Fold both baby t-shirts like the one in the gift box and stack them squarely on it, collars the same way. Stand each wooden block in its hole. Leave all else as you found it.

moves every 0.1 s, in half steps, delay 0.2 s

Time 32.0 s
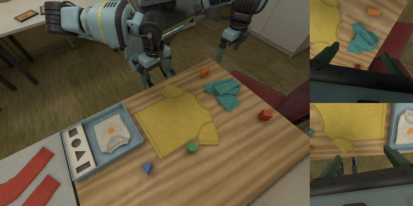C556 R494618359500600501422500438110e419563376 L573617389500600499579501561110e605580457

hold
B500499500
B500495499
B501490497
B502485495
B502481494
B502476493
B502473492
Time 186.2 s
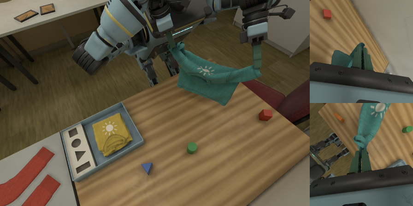C556 R512595380531595501513497401004e436589359 L579595344517575436456448427003e611579439

R507504520502474496500 L462504466497522486500
R509504519502474496500 L463504469498520484500
R509504519500474496500 L462504471498520484500
R509504519500474496500e508504497 L462504471499520487500
R510504517500476496500 L464504472499520487500
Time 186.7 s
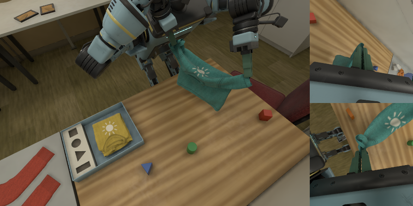C556 R513596385531594511537498407004e439592358 L569596335514572432435454439003e603579433

R513504516500478496500 L465504474499518487500
R512504514500480496500 L469504476498514488500
R511502511500484496500 L474502480499512491500
R509502508500486496500 L478502486501510492500
R507502505 L488500493500506496500
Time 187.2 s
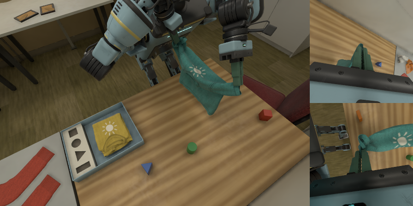C556 R516597390532593517556496418004e442593356 L559597328511570429421463452003e594581428

hold
hold
hold
hold
hold
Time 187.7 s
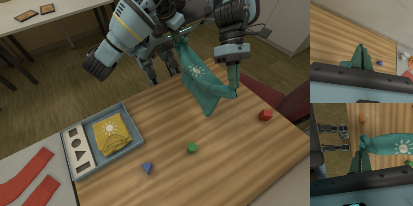C556 R517597391533593519561495421004e443594356 L556598326510570429417466455003e591581427

hold
hold
B500499500
B500495500
B500490500
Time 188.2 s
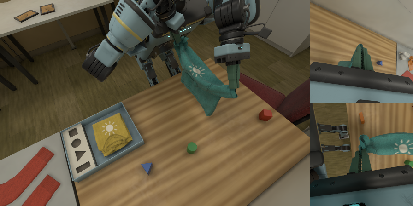C556 R517597391533593519561495421004e443594356 L556598326510570429417466455003e591581427

B500484500
R498500499 B500480500
B500476500
B500473500
L498500499 B500470500
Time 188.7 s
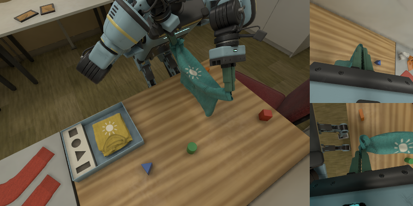C556 R512597388533593519561495421004e438594353 L551597322510570429417466455003e585581424

B500467500
B500465500
B500464500
B500464500
B500463500
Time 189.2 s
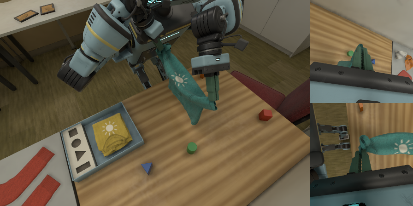C556 R497597379533593519561495421004e424594344 L536598314510570429417466455003e571581415

B500464500
B500465500
B500467500
B500470500
B500473500
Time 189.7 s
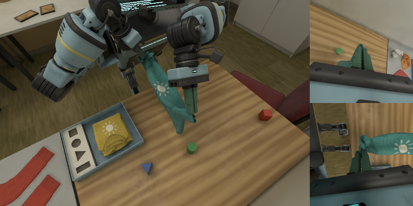C556 R480597369533593519561495421004e406594334 L519598303510570429417466455003e553581405

B500476501
B500480501
B500485500
B500490499
B500494500
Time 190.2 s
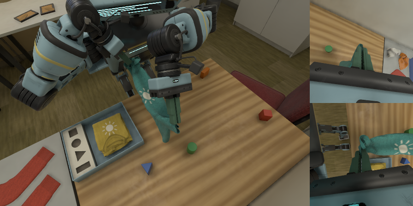C556 R468597362533592519561495421004e394594326 L507598296510570429417466455003e541581398

hold
hold
hold
hold
hold
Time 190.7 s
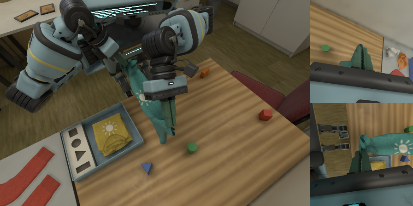C556 R466597360533593519561495421004e392594325 L504598295510570429417466455003e539581396

hold
hold
hold
hold
hold
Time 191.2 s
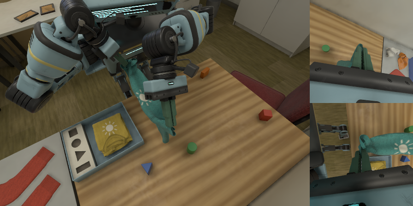C556 R466597360533593519561495421004e392594325 L505598295510570429417466455003e539581396

hold
hold
hold
hold
hold
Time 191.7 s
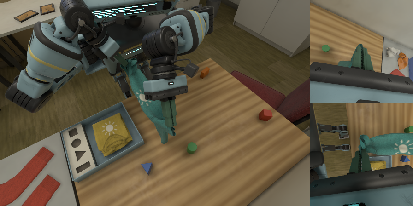C556 R466597360533593519561495421004e392594325 L504598295510570429417466455003e539581396

hold
hold
hold
hold
hold
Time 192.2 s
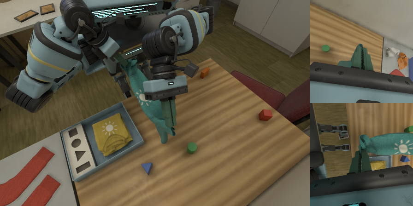C556 R466597360533593519561495421004e392594325 L504598295510570429417466455003e539581396

hold
R500508500 L501508498
R497516501 L501516498
R497522501499500502500 L502522496
R497526501 L502526496502502501500
R497530501499500502500 L503530497
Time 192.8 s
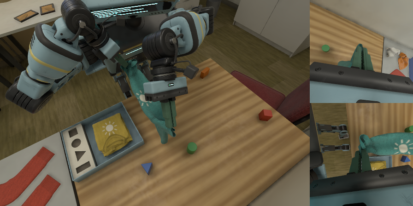C556 R465599360533593519561495421004e391595325 L505599294510570429417466455003e539582396

R497532501499498502500 L503532497502500501500
R499532502499498502500 L502534496502500501500
R499534502499500502500 L502534496502502501500
R499534502498500504500 L502534496502502501500
R499534502 L503534497504500502500
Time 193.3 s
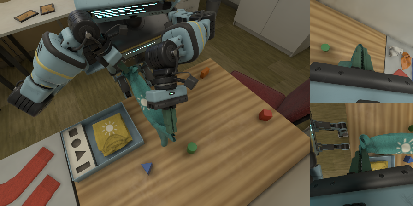C556 R465607361531593519562495422004e389600324 L505607293509571430417466455003e541586395

R503534503497500503500 L506534501504500500500
R510534507 L512534503506500501500
R519534512498500504500e519502495 L520536509507498499500
R528534516498500506500e530498495 L529534514510498496500e516504504
R534536521496500505500 L535536519512498497500e519500506
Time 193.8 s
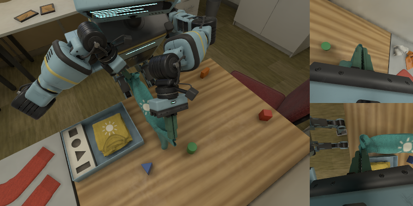C556 R466617362529594517562495422004e390603323 L507617293508573432417467455003e544591394

R538536523496500505500 L541536522512498497500e527506509
R542536524498500506500 L543538522513498495500
R544538525498500504500 L544538523514498493500
R541538526499500502500 L543538522513498495500
R537538525499500502500 L538538523512498497500
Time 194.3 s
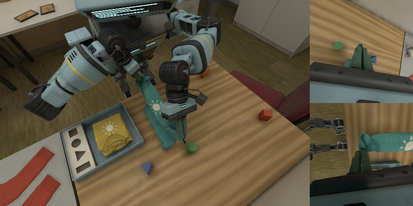C556 R475627367524596514562496422004e402604322 L516627298512580441417475450003e550593396

R536538522 L538538523512498497500
R536538522502500501500 L537538520510498496500
R536538522504500500500 L537540520511496494500
R536540522505500498500 L536542522511498494500
R536542522507498499500 L536542522510498496500
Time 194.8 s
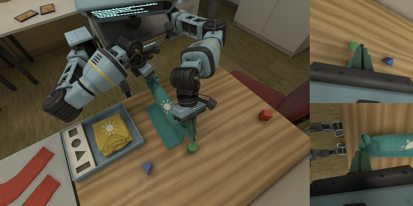C556 R486637374522597514562497422004e415607321 L527637304516585450417485446003e557597398

R536540522506498501500 L537540520510498498500e519508510
R536538522506500501500 L537538520510498498500
R534538521507500499500 L534536521510498498500
R533538520e524520504 L534538521510498498500
R532534518504500500500 L532534518507500499500
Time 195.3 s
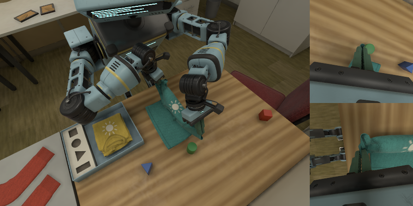C556 R496648380521596519563502422004e425614322 L537648310521589459418493443003e562600401

R530530517504500500500 L529532519506500502500
R527530518505498498500 L527530518506500502500
R526530515505498498500 L526528515506500502500
R524528515504500500500 L526528515506500502500
R524524515504500500500 L524526515506500502500
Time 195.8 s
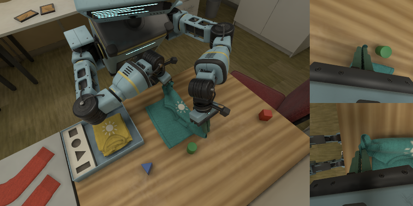C556 R505659386522594525564505423004e434622325 L546658316521592466418497442003e568606404

R524524515504500500500 L524524515505500504500
R523522512504500500500 L522520514505500504500
R522518514 L523518512504500502500
R521514513503500499500 L521514511504500502500
R521512513503500499500 L522512514506500502500
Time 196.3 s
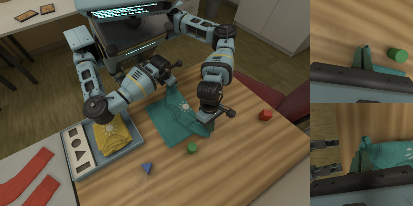C556 R511665389522593528564508423004e438626327 L553664319518594470418497442003e572609407

R523510512503500499500 L522510514506500502500e511500511
R522510514503500499500 L521510513506500502500e509498510
R521510513503500497500 L521508511504500502500
R519508512 L521510513505498504500
R519506510503500499500 L519508512
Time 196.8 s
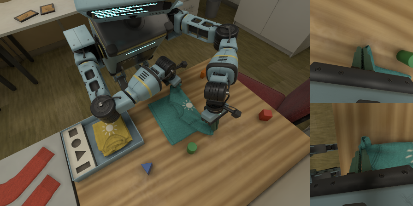C556 R517668393522593531564510423004e443628329 L558668323516595474418498442003e575610410

R518506510 L518506510504500502500
R514504508503500499500 L514504508
R510502507 L510502507504500502500
R507502505 L507502505
hold
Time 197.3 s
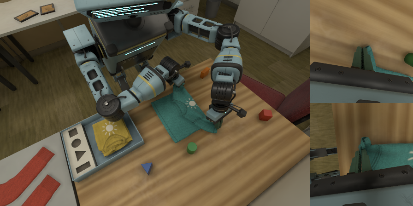C556 R522670396524591533564511424004e447631332 L564670326514596477419497442003e577611412

R500500500
hold
R500500500502498501500
R498502504505498504500 L501502498
R499504508509500510500 L501504498
R497504512511498511500 L501506498
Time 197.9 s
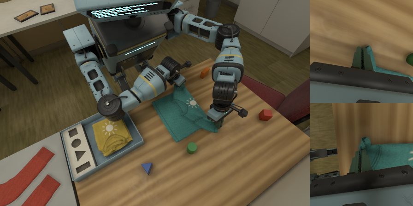C556 R522670396523591534564512424004e448631332 L564670326513597478419498442003e577612412

R497506512512498512500 L503506499
R496506514512498514500 L503506499
R497504516512498514500 L503506499
R498502514510498513500e512500507 L503504499
R498502510507500509504 L503502497498502499510
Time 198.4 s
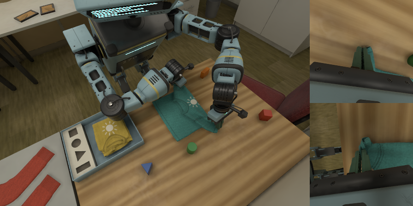C556 R522671399513590543563526427004e450634334 L565671326513597478419498442003e577612412

R498502510505500509500 L505500498498502499505
R498502510503500508511 L505500498500500500508
R499500508502502505500 L505500498
R499498506502502505508 L505500498500500500515
R499498506500502504500 L505498498
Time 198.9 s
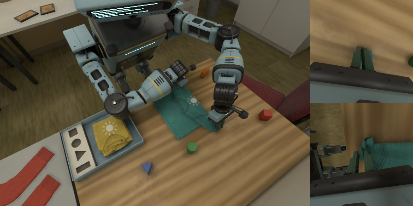C556 R521672402504587548560536429018e453634336 L566672325513597477419497442018e577613412

R500496504498502504500 L503496499
R500494500496506505500 L498492499
R500488496493510506503 L495488502503502499503
R499482491489516506500 L490482504504504500500
R500476489484520506500 L487478505504504502500
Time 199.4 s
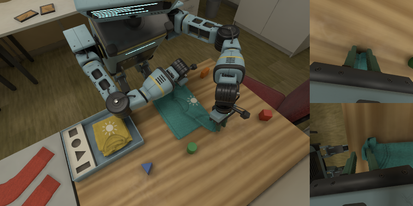C556 R521670403502588547556538426029e455632337 L566671325513597478418498442029e577612412

R500472485482524507500 L482474506504504502500
R499470482482528507500 L482472507506504502500
R499470482483530508500 L477474508506506502500e493478495
R499474482484532506503 L476476510506506502503
R498482480485532505500 L478482510506506502500
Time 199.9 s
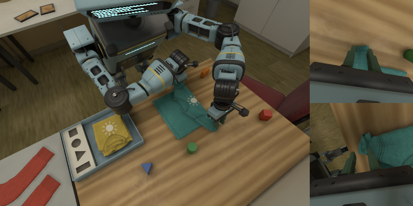C556 R521664400505594533538529412029e456623336 L563665326511597481416499445029e576610411

R498488480490530504500 L479488508506504502500
R499494482493528501500e493476495 L479494508506504502500
R499498482494530499500 L478496510506504502500
R498500480494530499500 L477498512504504502500
R498500480495530502500 L476500511504502502500
